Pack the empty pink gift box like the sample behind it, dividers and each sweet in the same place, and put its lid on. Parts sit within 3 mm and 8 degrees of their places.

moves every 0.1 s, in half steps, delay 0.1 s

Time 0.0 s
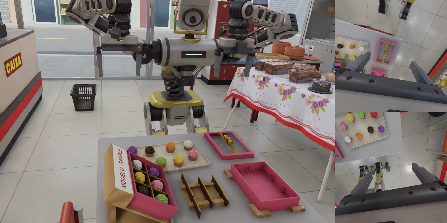C522 R462554464500600500404500472110e416507519 L558553479500600500596500528110e615511522

hold
B500500498
B500500492
B500500484
B500500476
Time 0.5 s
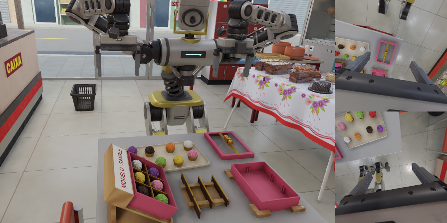C522 R460554465500600500403500474110e415507520 L557553478500600500597500526110e614511521

B499500469
R499500502 L498500499 B499500462
B499500455
B500500449
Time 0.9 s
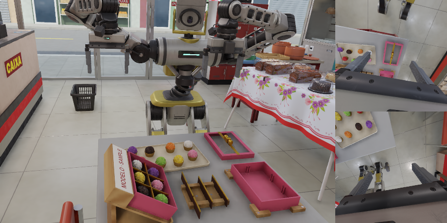C522 R447554474500600500401500486110e409507535 L544553475500600500599500514110e606511510

R498500499 B500500443
B499500438
R499500502 B499500433
L499500502 B499500429
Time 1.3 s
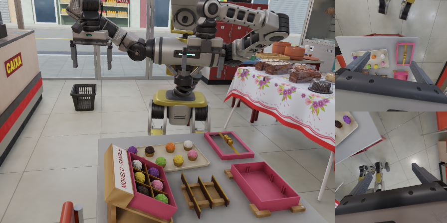C522 R432554488500600500400500502110e405507551 L528553473500600500600500498110e597511499

B499500425
B499500422
B499500421
B499500420
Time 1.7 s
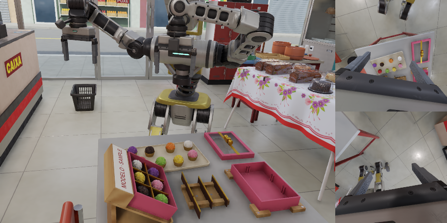C522 R412554516500600500404500529110e403507587 L501553476500600500596500471110e572511481

B499500419
B499500419
B499500420
B499500422
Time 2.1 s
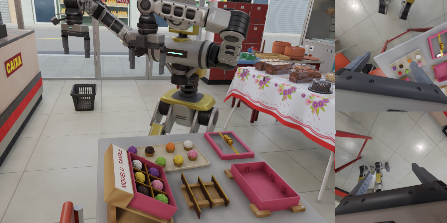C522 R401554545500600500414500552110e410507617 L477553485500600500586500448110e547511473

B499500424
B499500427
B499500431
R500500500 B499500436
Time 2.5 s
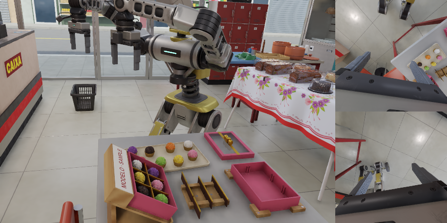C522 R398554574500600500428500570110e423507642 L458553498500600500572500430110e523511470

B499500442
B499500447
B499500453
B499500460
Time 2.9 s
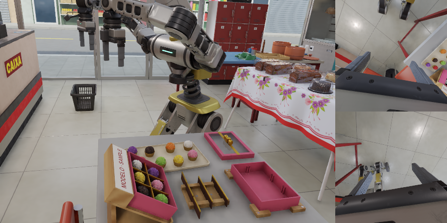C522 R400554595500600500441500581110e436507658 L446553510500600500559500419110e506511472

B500500467
R499500497 B500500474
L501500498 B500500481
B500500489
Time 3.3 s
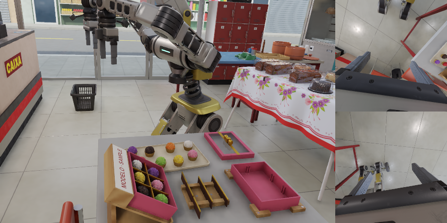C522 R402554606500600500448500585110e443507665 L441553517500600500552500415110e498511474

hold
hold
L513506480500494500496
L528512456500486500489
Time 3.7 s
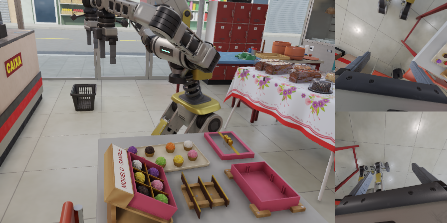C522 R402554606500600500449500586110e443507665 L442554516500600500553500415106e498511472

L541516433500480500500
L549520422500476500492
L555522416500474500500e577518446
L555522416500474500493e578520453
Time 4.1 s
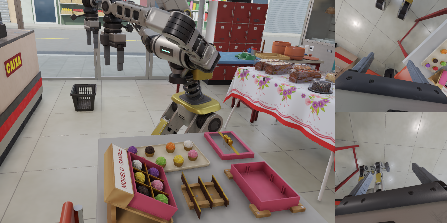C522 R402554606500600500449500586110e443507665 L453558499500600500567500426091e513515461

L553522415500474500500e577524460
L554522413501474498492e578528465
L554520413501472498500
L553522415498472499493
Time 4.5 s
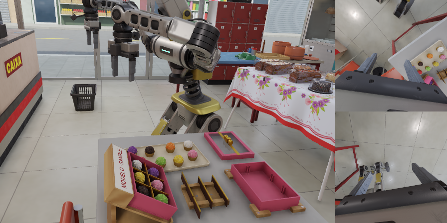C522 R402554606500600500449500586110e443507665 L463562483500600501579501439076e526519454

L555522416498474499500
L555522416500474500492
L554522413500474500500
L554522413498474499493e564526499
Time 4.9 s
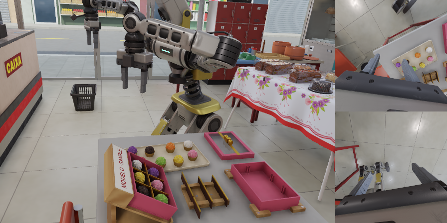C522 R402554606500600500449500586110e443507665 L477568461499600501591501459061e546529449

L555522416498474499500
L555520416500474500493
L554522413501474498500
L554522413498474499492
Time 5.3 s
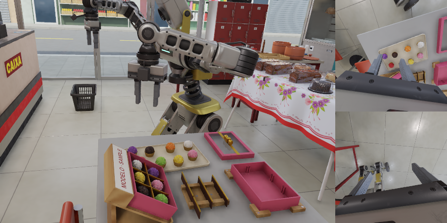C522 R402554606500600500449500586110e443507665 L488572444500600501597501476047e556534450

L553522415498474499500
L553522415500472500493
L553522415500472500500
L555522416498474499490
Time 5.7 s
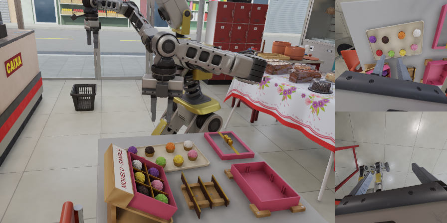C522 R402554606500600500449500586110e443507665 L501578423500600501600500499032e565540451

L553522415498470499500
L553524415498468499500
L551534418498478499500
L545542425497488501500
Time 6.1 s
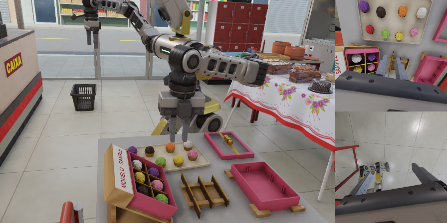C522 R402554606500600500449500586110e443507665 L512582406500600501598500519022e566542452

L533540443e490496497
L522532464500500500497
L510514482500502500497
L503506495
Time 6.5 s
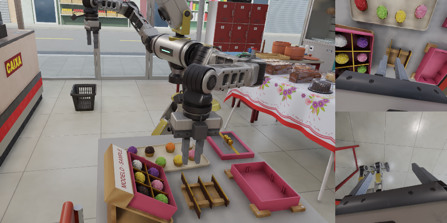C522 R402554606500600500449500586110e443507665 L519590395500600501598500522019e564541451

hold
hold
hold
L498516487498498499500
L495536475
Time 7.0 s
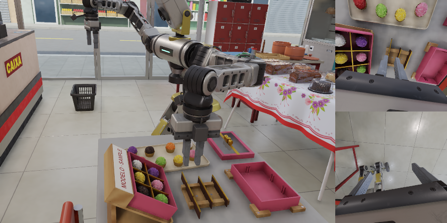C522 R402554606500600500449500586110e443507665 L519592394500600500598500522019e563541451

R500500500 L495554475500498500500
L497560480
L499554488
L500542496
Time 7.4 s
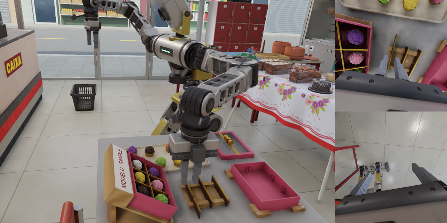C522 R402554606500600500449500586110e443507665 L518604390500600500597499523019e558543449

L500522500
L500506500
hold
L500500500500500500493
hold
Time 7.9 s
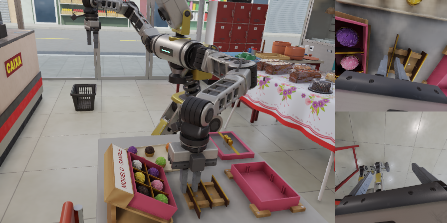C522 R402554606500600500449500586110e443507665 L518607390500600500597500523019e558544449

hold
hold
L500500500500500500488
hold
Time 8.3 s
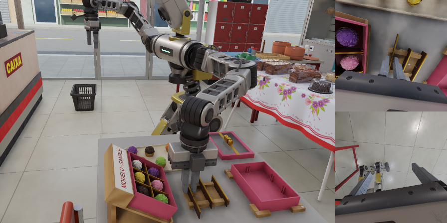C522 R402554606500600500449500586110e443507665 L518607390500600500597500523012e558544449

hold
hold
L500474500
L502450501
L519444506499498502500
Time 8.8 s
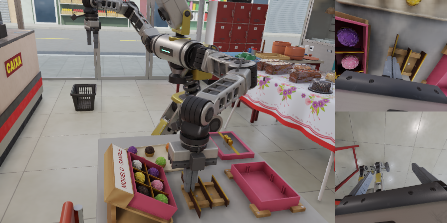C522 R402554606500600500449500586110e443507665 L518603390500600500597500523001e559543449

L543452509500496500500
L569472515500492500500
L584490521500490500500
L592500523500490500500
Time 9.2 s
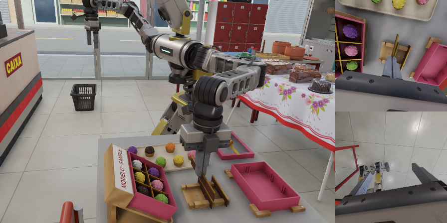C522 R402554606500600500449500586110e443507665 L527595392500600499597500526001e567544452

L593502521500490500500
L593502521501490498500
L592500523501492498500e551532537
L592500523502492501500e546532536
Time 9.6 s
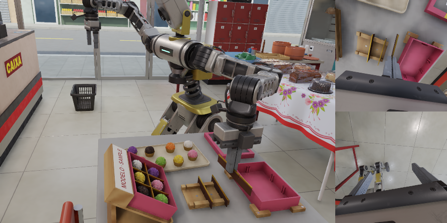C522 R402554606500600500449500586110e443507665 L548595397500600499594500534001e583550460

L587504520502490501500e541528538
L563512514501492498500e525522525
L535520507e515512515
L514516503
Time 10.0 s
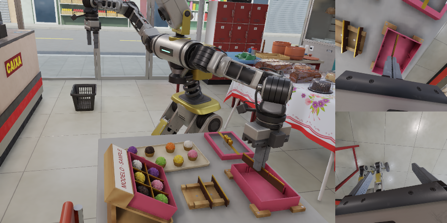C522 R402554606500600500449500586110e443507665 L567597401500600500592500540001e592556468

hold
hold
hold
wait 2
L498504499
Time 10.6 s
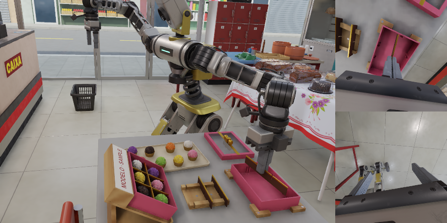C522 R402554606500600500449500586110e443507665 L568598401500600500592500540001e592556468

L498510499
L501512498
L503508499500508500500
L502504501500518500500
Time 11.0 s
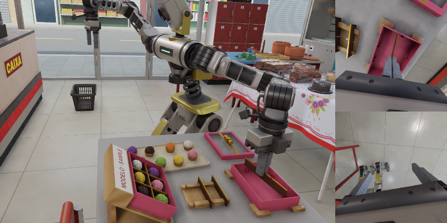C522 R402554606500600500449500586110e443507665 L568600401500600500592500539001e592556468

L502502501500522500500
L502504501500522500500
L502506501500514500500
L500510500500506500500
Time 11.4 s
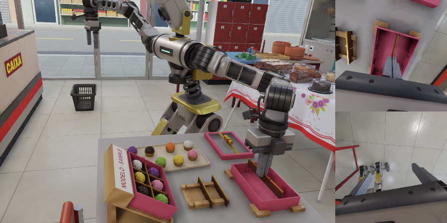C522 R402554606500600500449500586110e443507665 L568601401500600500597500524001e592556468

L500512500
L500512500
L500510500
L500510500
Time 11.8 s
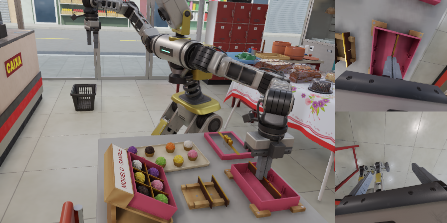C522 R402554606500600500449500586110e443507665 L568603401500600500597500523001e593556469

L500510500
L500512500
L500512500
L500510500
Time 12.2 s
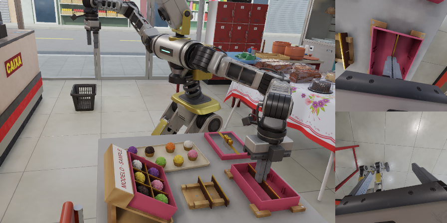C522 R402554606500600500449500586110e443507665 L568606401500600500597500523001e593556469

L500510500
hold
hold
L500502500500500500519
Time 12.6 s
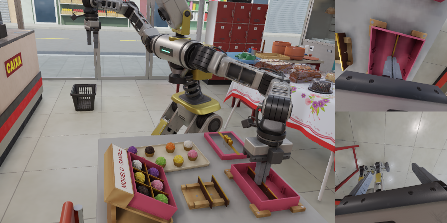C522 R402554606500600500449500586110e443507665 L568607401500600500597500523001e593556469

hold
hold
hold
L500494500e499508502
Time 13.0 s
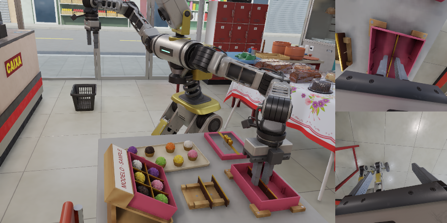C522 R402554606500600500449500586110e443507665 L568607401500600500597500523020e593556469

L500472500
L495452497
L474448488
L451458478
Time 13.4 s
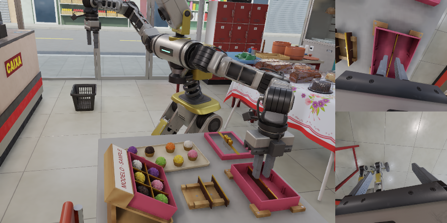C522 R402554606500600500449500586110e443507665 L566599400500600500597500523020e591555467

L427478467
L412494461
L407500458
L415504460
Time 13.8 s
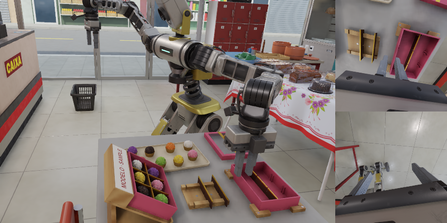C522 R402554606500600500449500586110e443507665 L547596392500600500597500523020e578548457

L444518474
L471528487
L489518494
hold
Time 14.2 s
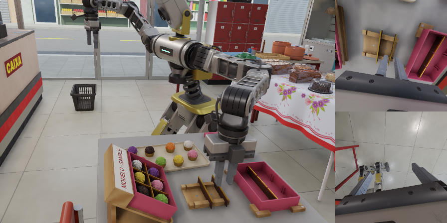C522 R402554606500600500449500586110e443507665 L539600388500600500597500523020e570545453

L502500501
hold
hold
L500502500
L500514500
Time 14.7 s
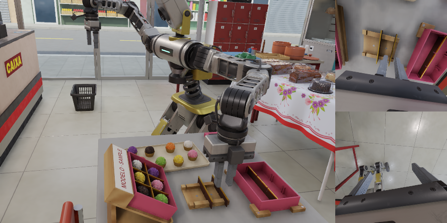C522 R402554606500600500449500586110e443507665 L539600388500600500597500523020e571545453

L500528500
L500532500
L500528500
L500516500
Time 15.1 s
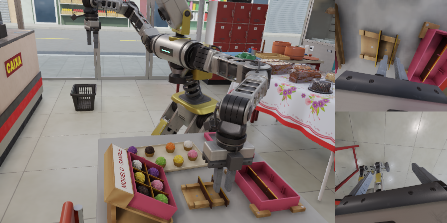C522 R402554606500600500449500586110e443507665 L539606388500600500597500523020e570546453

hold
hold
L500500500500500500492
hold
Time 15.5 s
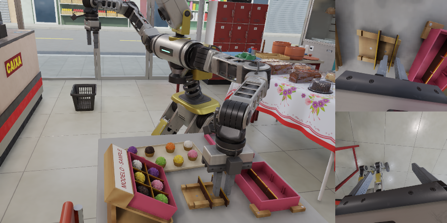C522 R402554606500600500449500586110e443507665 L539607388500600500597500523012e570546453

hold
hold
L500500500500500500488
hold
hold
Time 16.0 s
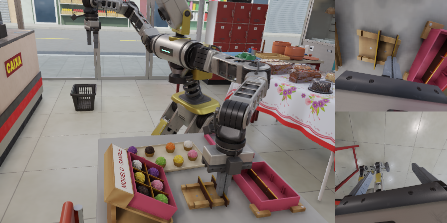C522 R402554606500600500449500586110e443507665 L539607388500600500597500523001e570546453

hold
L500474500
L503450499500498500500
L517444502500486500500
L534452505500468500500
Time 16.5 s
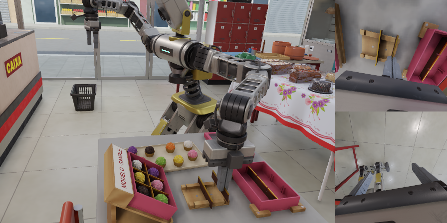C522 R402554606500600500449500586110e443507665 L539602388500600500597500523001e571546453

L555472507500438500500
L574490511500414500500
L586500510500404500500
L587502511500400500500e537524524
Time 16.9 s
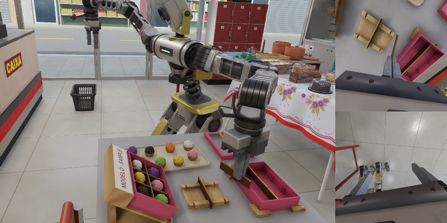C522 R402554606500600500449500586110e443507665 L553595390500600500572500570001e580548458

L586502510500400500500e532528524
L578502511500408500500e528520520
L555512507502436501500e518512517
L532522504500468500500
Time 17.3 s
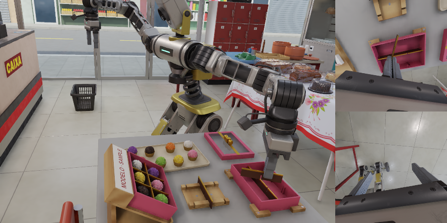C522 R402554606500600500449500586110e443507665 L571595392500600500509500600001e586553463

L512516499500488500500
hold
hold
hold
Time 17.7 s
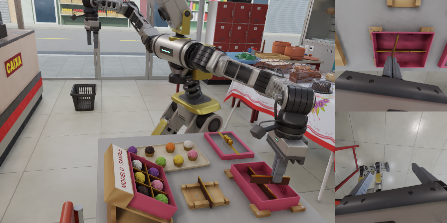C522 R402554606500600500449500586110e443507665 L574598392499600500500500600001e587553463

hold
L500502500
L500506500
L500510500
L499510502501494498500
L499508502501482498500
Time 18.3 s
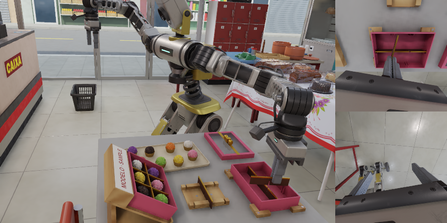C522 R402554606500600500449500586110e443507665 L574600393500600500499500600001e587553463

L499504502500472500500
L500502504499470502500
L500504504500476500500
L499508502
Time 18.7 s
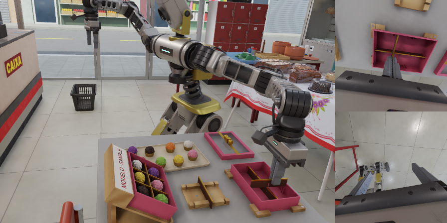C522 R402554606500600500449500586110e443507665 L574601393500600500480500598001e588554464

L498510499500498500500
L500510500
L502512501
L500512500
